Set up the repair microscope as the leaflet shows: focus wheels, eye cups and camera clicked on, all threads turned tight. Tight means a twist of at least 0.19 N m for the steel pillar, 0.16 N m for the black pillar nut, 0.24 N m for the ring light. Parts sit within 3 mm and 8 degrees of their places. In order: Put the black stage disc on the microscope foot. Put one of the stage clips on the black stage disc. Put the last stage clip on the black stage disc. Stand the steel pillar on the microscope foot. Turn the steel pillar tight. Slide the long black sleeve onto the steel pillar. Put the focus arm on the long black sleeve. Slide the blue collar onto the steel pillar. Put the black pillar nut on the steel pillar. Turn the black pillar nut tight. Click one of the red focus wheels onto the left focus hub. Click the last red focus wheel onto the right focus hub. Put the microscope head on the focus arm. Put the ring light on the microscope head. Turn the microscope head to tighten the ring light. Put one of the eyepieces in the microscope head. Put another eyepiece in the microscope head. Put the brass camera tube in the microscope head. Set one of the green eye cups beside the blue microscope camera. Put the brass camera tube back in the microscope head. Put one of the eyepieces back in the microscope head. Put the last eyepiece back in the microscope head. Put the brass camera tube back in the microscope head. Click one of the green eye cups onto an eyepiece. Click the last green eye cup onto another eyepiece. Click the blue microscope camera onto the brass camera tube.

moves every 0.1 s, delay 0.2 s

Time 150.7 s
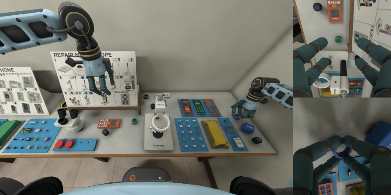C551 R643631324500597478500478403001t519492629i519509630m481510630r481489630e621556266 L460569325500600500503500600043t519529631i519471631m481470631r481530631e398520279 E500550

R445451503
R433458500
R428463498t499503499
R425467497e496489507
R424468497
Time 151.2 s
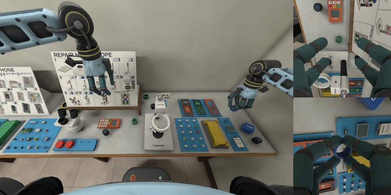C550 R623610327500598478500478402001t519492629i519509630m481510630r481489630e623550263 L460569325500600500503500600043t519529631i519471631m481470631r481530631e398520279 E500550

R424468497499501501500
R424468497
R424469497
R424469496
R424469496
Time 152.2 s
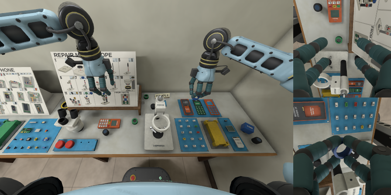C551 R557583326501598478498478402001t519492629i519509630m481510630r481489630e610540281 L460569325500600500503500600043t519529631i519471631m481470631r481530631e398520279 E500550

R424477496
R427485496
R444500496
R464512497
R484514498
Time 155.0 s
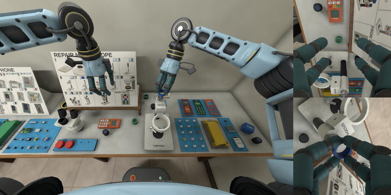C551 R520576326476590463453456423001t519492629i519509630m481510630r481489630e590537296 L460569325501600500503500600043t519529631i519471631m481470631r481530631e398520279 E500550

hold
R500501499
R499504499
R498508499
R498512499
R499514499
R500514499
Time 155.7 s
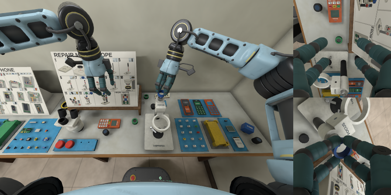C551 R520578326476590463453456423001t519492629i519509630m481510630r481489630e590538296 L460569325501600500503500600043t519529631i519471631m481470631r481530631e398520279 E500550

R501511499
R501507499
R501503499501500499500
R500501499
hold
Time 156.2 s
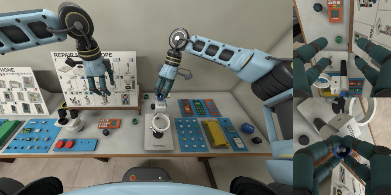C551 R520583326476590463453456423001t519492629i519509630m481510630r481489630e590540296 L460569325501600500503500600043t519529631i519471631m481470631r481530631e398520279 E500550

R500500498500500500500
hold
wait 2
R500500499
R500502499
R501504499
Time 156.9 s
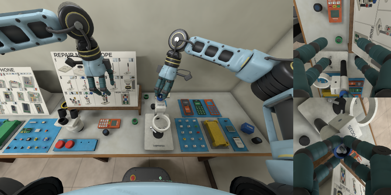C551 R520584326477590464453457423001t519492629i519509630m481510630r481489630e590540296 L460569325501600500503500600043t519529631i519471631m481470631r481530631e398520279 E500550

R501505499
R500504499
R500503499
hold
Rt499502499i501493497m501488495r501510496
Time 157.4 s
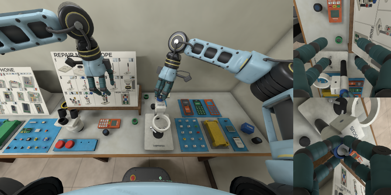C551 R520586326477590464453457423001t519492629i519509630m481510630r481489630e590541296 L460569325501600500503500600043t519529631i519471631m481470631r481530631e398520279 E500550

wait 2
Rt500501499i500496498m500494497r500505498 L500489499t500498500i500504500m500504500r500497500
R501499499t500501500i500501500m500500499r500499500 L504480500500499500500t500493499i500511498m500511498r500489498
R503491502t500498500i500502500m500502500r500498500 L519483507500493500500t500497500i500505499m500505499r500496499
R508481505502500499500t500496500i500504500m500504500r500496500 L538494514500486500500t500500501i500499500m500499500r500501500
R525472504508500495500t500488501i500512501m500511501r500489501 L555510521500477501500
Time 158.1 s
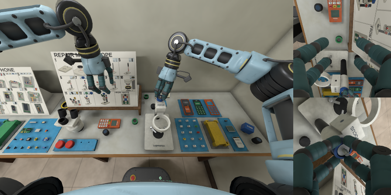C551 R520586326477590464453457423002t519491629i519509630m481511630r481489630e591541296 L460566325501600500503500600036t519527631i519474631m481474631r481526631e399519279 E500550

R543471498516500490500t500487501i500513501m500512501 L564521524500470501500e557492531
R556483489523500485500m500509501r500492501 L567527524501464500500
R559498483526500484500 L567529524501461500500
R544513484521500486500t500498501e535495470 L565533524502460500500i500499500
R526520490514500491500 L562539524501461499500
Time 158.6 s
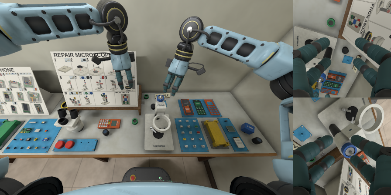C551 R532577327486597479449475418028t519478630i519522631m481522631r481478631e599535290 L482570333499600499468501595037t519527632i519474631m481474631r481527631e419515290 E500550

R510517495507499495500r500499500 L555548522502463499500
R502509498 L545557519502467499500
L530565512502476499500
L516571505502485499500
L506573501
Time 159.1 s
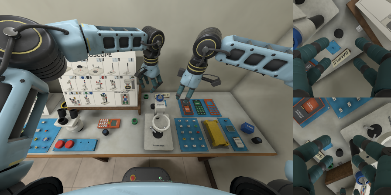C551 R544583324499600500448500415032t519476631i519524631m481524631r481476631e608534281 L508589344499600499421500562038t519527632i519473631m481473631r481527631e447523299 E500550

L500571499501497499500
L499559499
L499544499
L499525499
hold
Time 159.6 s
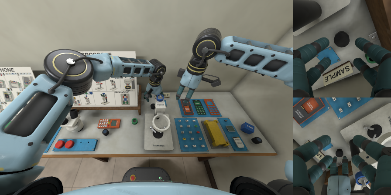C551 R544583323500600500448500415032t519476631i519524631m481524631r481476631e608534281 L513619345499600499414500550038t519527632i519473631m481473631r481527631e454539303 E500550

hold
hold
hold
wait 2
L498499499
hold
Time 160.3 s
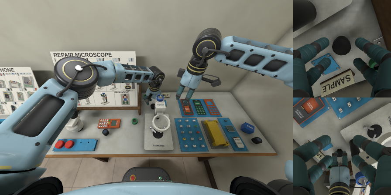C551 R544583323500600500448500415032t519476631i519524631m481524631r481476631e608534281 L513625345500600500414500550038t519527632i519473631m481473631r481527631e455542303 E500550

hold
L498500499
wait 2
L500502499
L501505500
L502510501
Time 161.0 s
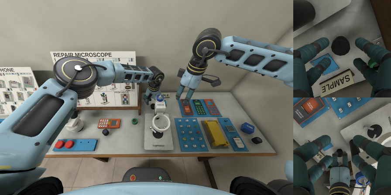C551 R544583323500600500448500415032t519476631i519524631m481524631r481476631e608534281 L512625345500600500414500550038t519527632i519473631m481473631r481527631e454542303 E500550

L502514502
L501517501
L500517501
L499513499
L499508499
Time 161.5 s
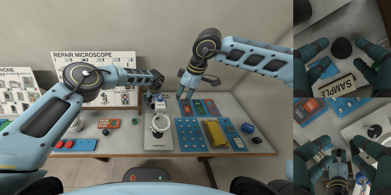C551 R544583323500600500448500415032t519476631i519524631m481524631r481476631e608534281 L513631346500600500414500550038t519527632i519473631m481473631r481527631e457546303 E500550

hold
L499501499
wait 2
Lt500494499i500504500m500505500r500496500
hold
Lt500494499i500504500r500496500
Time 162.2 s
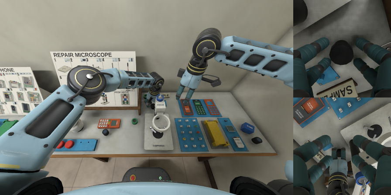C551 R544583323500600500448500415032t519476631i519524631m481524631r481476631e608534281 L514634346500600500414500550038t519527632i519473631m481473631r481527631e458549303 E500550

Lt500495500i500504500m500505500r500496500
Li500504500r500496500
Lt500496500i500504500m500504500r500496500
Lt500496500i500504500m500505500r500496500
Lt500496500i500504500r500496500
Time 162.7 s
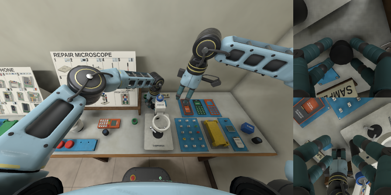C551 R544583323500600500448500415032t519476631i519524631m481524631r481476631e608534281 L514634346500600500414500550023t519518631i519479631m481480631r481521631e458549303 E500550

Lt500501500i500504500m500499500r500496500
Li500499500r500496500
Lt500497499i500503499m500504498r500498499
Lt500491497i500511496m500513496r500490496
Lt500487495i500519493m500520492r500484493
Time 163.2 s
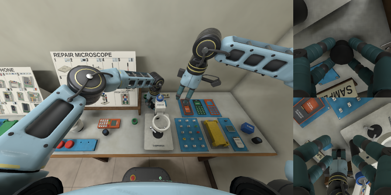C551 R544583323500600500448500415032t519476631i519524631m481524631r481476631e608534281 L514634346500600500414500550019t519517631i519482631m481481631r481517631e458549303 E500550

Lt500490497i500515495m500516495r500487495
R502499497 Li500513495m500514495r500487495
R509500493 Lm500514495
R521500486500500499500 L499494499t499491496i500514494m500515494
R534500478 L499485499
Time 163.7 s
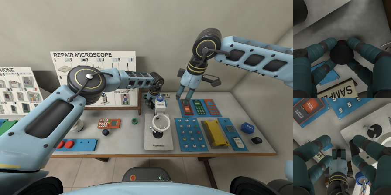C551 R545583323500600500448500415032t519476631i519524631m481524631r481476631e608534281 L514634346500600500414500550014t519514631i519484630m481484631r481515630e458549303 E500550

R544499472 L500470499500501500500t499490496r500485494
R548499469 L500456500500505500500i500515494m500516494
R543500472 L502444506500510500500
R533500478 L505437514500517500500t500488495i500517493m500519492r500483493
R521500486 L508433516500523500500t500487495i500519492m500520491r500482492
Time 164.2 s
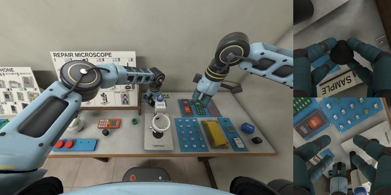C551 R560583314500600501448500415032t519476631i519524631m481524631r481476631e619538267 L514625347500600500415500552014t519514630i519485630m481484631r481515630e456543303 E500550

L509431512500528500500
R503499497 L509431499500531500500
L507432484500533500500m500520491
L505436469500533500500
L502441457500532500500
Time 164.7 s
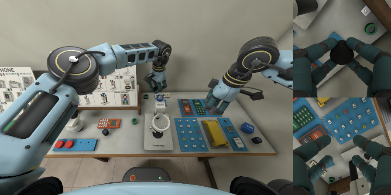C551 R569583309500600500448500415032t519476631i519524631m481524631r481476631e624542258 L517596352500600500437500578012t520513630i519485630m481485631r481515630e459534301 E500550

L500451449500529501500
L499464444499526501500
L499482451499520500500
L498503467499513500500
L498513483499507500500
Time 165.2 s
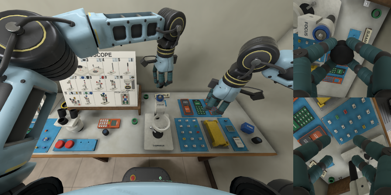C550 R569583309500600500448500415032t519476631i519524631m481524631r481476631e624542258 L519572334500600501479499598012t520513630i519485630m481485631r481515630e451519297 E500550

L499512493
hold
hold
hold
hold
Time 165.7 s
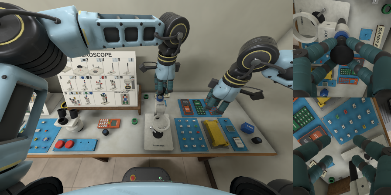C551 R569583309500600500448500415032t519476631i519524631m481524631r481476631e624542258 L519574326500600501492499600012t520513630i519485630m481485631r481515630e447518296 E500550

hold
L498501500
L498503499
L497506499500500499500
L497509498
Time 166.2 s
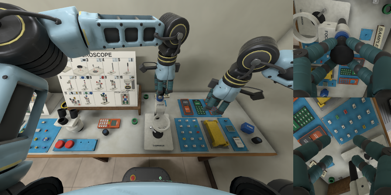C550 R569583309500600500448500415032t519476631i519524631m481524631r481476631e624542258 L518575326500600500491500600012t520513630i519485630m481485631r481515630e447518297 E500550

L498510498
L498510499
L499507499
L499505499
hold
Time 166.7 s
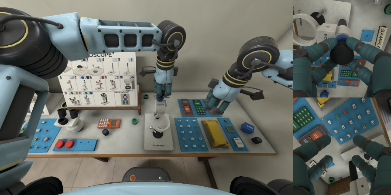C550 R569583309500600500448500415032t519476631i519524631m481524631r481476631e624542258 L518579325500600500492500600012t520513630i519485630m481485631r481515630e446519297 E500550

hold
L498501499
L498502499
hold
L498503499
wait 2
L499502499500516500500
L499501499500533500500
L499501499500552500500e500508504
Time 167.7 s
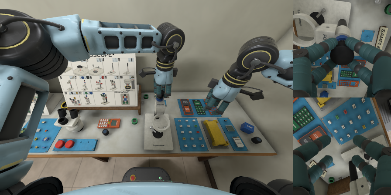C550 R569583309500600500448500415032t519476631i519524631m481524631r481476631e624542258 L518580326501600500492500600010t520512630i519486630m481485630r481515630e446520298 E500550

L499501500500563500500
L499501500500569500500
L499501499500571499500
L499501499500572499500
L500501499500572499500
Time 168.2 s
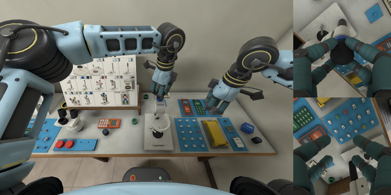C550 R569583309500600500448500415032t519476631i519524631m481524631r481476631e624542258 L518580326500600500569500572010t520512630i519486630m481485630r481515630e446523300 E500550

L500501499500572500500
L500501499500572500500
L500501499500572500500e502509503
L500501499500572499500
L500502498500572499500
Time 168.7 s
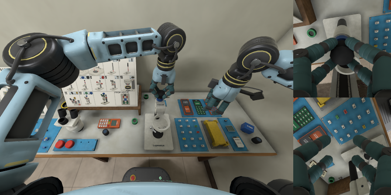C550 R569583309500600500448500415032t519476631i519524631m481524631r481476631e624542258 L519580326500600499596500472010t520512630i519486630m481485630r481515630e446529302 E500550

L500502498500572499500
L500501498500572500500
L500501498500572500500
L500501498500572500500
L499502498499572500500
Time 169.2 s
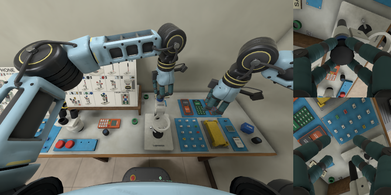C550 R569583309500600500448500415032t519476631i519524631m481524631r481476631e625542258 L519580326499600500519500402010t520512630i519486630m481485630r481515630e446532303 E500550

L499502498500572500500
L499502498500568500500e500504501
L499501498500548500500
hold
hold
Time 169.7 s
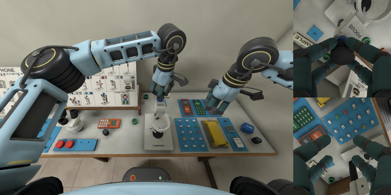C550 R569583309500600500448500415032t519476631i519524631m481524631r481476631e624542258 L519580325500600501424500435010t520512630i519486630m481485630r481515630e446535303 E500550

hold
L499501498500501500500
hold
Li500517492
Lt499495498i500511495m500513495r500488495
Lt499506500i500499499m500500499r500501499
Lt499513501i500490501m500491500r500509501
Lt499513501i500489501m500490500r500510501
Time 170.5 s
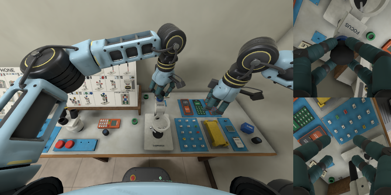C550 R569583309500600500448500415032t519476631i519524631m481524631r481476631e624542258 L518580325500600501416500446011t520512630i519485630m481484630r481516630e446535303 E500550

L499501498t499511501i500488501m500489501r500510501
Lt499504501i500495501m500495501r500505501
Lt500500501r500501500
L499499499500498500500m500501500
L499499499500485500500t500499500i500501500
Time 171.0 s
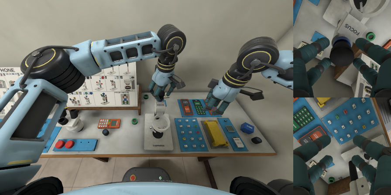C550 R569583309500600500448500415032t519476631i519524631m481524631r481476631e624542258 L518581325499600501416500446038t518527631i519474631m481473631r481526631e446535303 E500550

L499499499500469500500
L499500499500452500500
L499500500500441500500
L499500500500434500500
L499499500500432500500
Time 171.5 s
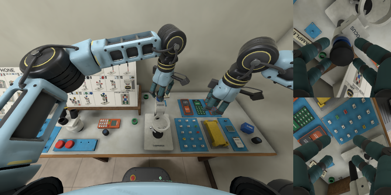C550 R569583309500600500448500415032t519476631i519524631m481524631r481476631e624542258 L519581325499600500445500417036t518526631i519474631m481474631r481526631e446535303 E500550

L499499499500432500500
L499499499500432500500
L499500499500432500500e500491497
L499499499500432500500
L498499500501432500500
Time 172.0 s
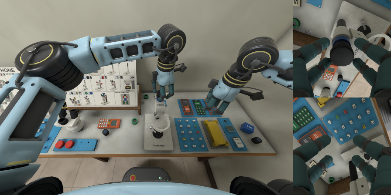C550 R569583309500600500448500415032t519476631i519524631m481524631r481476631e624542258 L519581325499600499544499410036t518526631i519474631m481474631r481526631e446533303 E500550

L498499499501432500500
L498500499500432500500
L498500499500431500500
L498499499500431500500
L498499499500432500500
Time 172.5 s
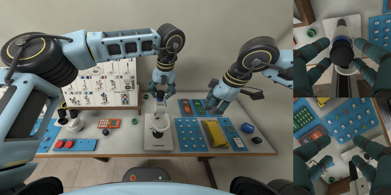C550 R569583309500600500448500415032t519476631i519524631m481524631r481476631e624542258 L518580326500600499600499493036t518526631i519474631m481474631r481526631e445528301 E500550

L499499498500432500500e502488496
L499499498500432500500
L499500498500432500500
L498500498500432500500
L498499498500432500500
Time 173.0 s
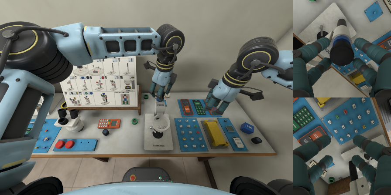C550 R569583309500600500448500415032t519476631i519524631m481524631r481476631e624542258 L518581326501600500556499583036t518526631i519474631m481474631r481526631e445524300 E500550

L498499499500431500500
L499499499500431500500e507486492
L499499498499432500500
L500499498500432500500
L500499498500436500500
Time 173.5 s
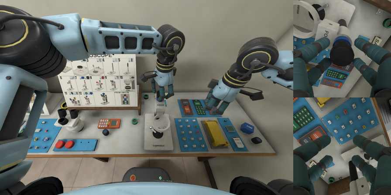C550 R569583309500600500448500415032t519476631i519524631m481524631r481476631e624542258 L518581325500600501455499590036t518526631i519474631m481474631r481526631e446518297 E500550

L499500499500455500500
L498500499500477500500
hold
hold
hold
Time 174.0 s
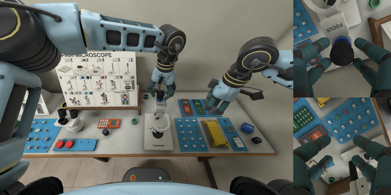C550 R569583309500600500448500415032t519476631i519524631m481524631r481476631e624542258 L518580325500600501408499539036t518526631i519474631m481474631r481526631e449514294 E500550

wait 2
Lt500494500i500506500m500505500r500495500
L499499499
Lt500494500i500506500m500505500r500495500
Lt500494500i500506500m500505500r500495500
Lt500494500i500506500m500505500r500495500
Lt500494500i500506500m500505500r500495500
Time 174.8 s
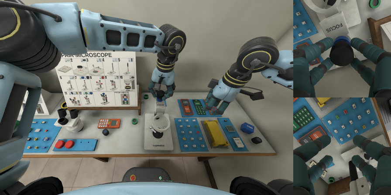C550 R569583309500600500448500415032t519476631i519524631m481524631r481476631e624542258 L518580325500600501408499539023t518519631i519480631m481479631r481521631e449514294 E500550

Lt500499500i500501500m500500499r500498500
Lt500494497i500509496m500508497r500493497
Lt500489495i500517493m500517494r500485494
Lt500485494i500522490m500522491r500479491
L499499499500508500500
L499499499500522500500r500481492
L499499499500539499500
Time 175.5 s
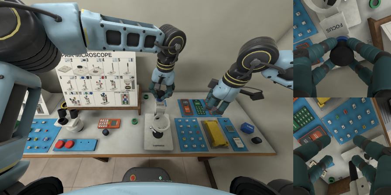C550 R569583309500600500448500415032t519476631i519524631m481524631r481476631e624542258 L518580325500600501408499539012t519514631i519486631m481483631r481516630e449514294 E500550

L499499499500554499500
L499499499500563500500
L499499499500566500500
L499499499500567500500
L499499499500568500500
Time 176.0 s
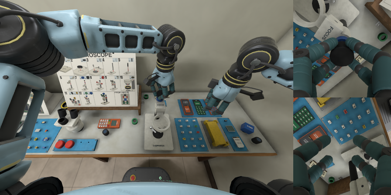C550 R569583309500600500448500415032t519476631i519524631m481524631r481476631e624542258 L518581325500600500446500584010t519512630i519486631m481484631r481516630e447517296 E500550

L499499499500568500500
L499499499500568499500e499510505
L499499499500567499500
L499499499500567499500
L500499499500568500500
